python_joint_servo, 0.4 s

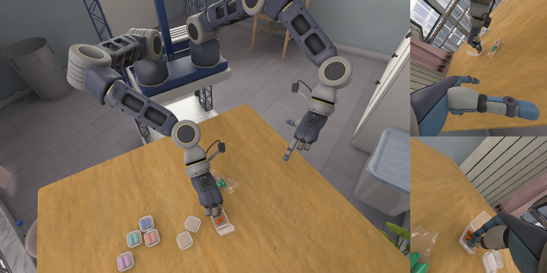R joints 42 71 65 89 52 -41 -98, 892 -190 22, 27 -3 -96, 96 -10 28, 0, tips 12 31 106, 14 42 105, 5 37 56, -8 35 50. L joints 12 55 14 61 29 54 -83, 855 99 70, 0 0 -100, -47 88 0, 74, tips 68 23 79, 24 -93 102, 4 -33 54, -9 -32 50. Torso joints 391. Camera 1100 -287 583, -61 26 -75, 46 89 -7
right.servo_j([0.738, 1.234, 1.142, 1.549, 0.915, -0.708, -1.712])
right.gripper.move(0.000)
right.move_thumb(0.012, 0.031, 0.106)
right.move_index(0.014, 0.042, 0.105)
right.move_middle(0.005, 0.037, 0.056)
right.move_ring(-0.008, 0.035, 0.050)
left.servo_j([0.215, 0.955, 0.237, 1.067, 0.500, 0.934, -1.445])
left.gripper.move(0.074)
left.move_thumb(0.068, 0.023, 0.079)
left.move_index(0.024, -0.093, 0.102)
left.move_middle(0.004, -0.033, 0.054)
left.move_ring(-0.009, -0.032, 0.050)
torso.move(0.391)

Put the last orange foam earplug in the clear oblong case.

right.servo_j([0.736, 1.241, 1.138, 1.546, 0.905, -0.707, -1.706])
right.move_thumb(0.013, 0.043, 0.103)
right.move_index(0.015, 0.035, 0.103)
right.move_middle(0.005, 0.037, 0.057)
left.gripper.move(0.073)
left.move_index(0.024, -0.092, 0.102)
left.move_middle(0.004, -0.034, 0.055)
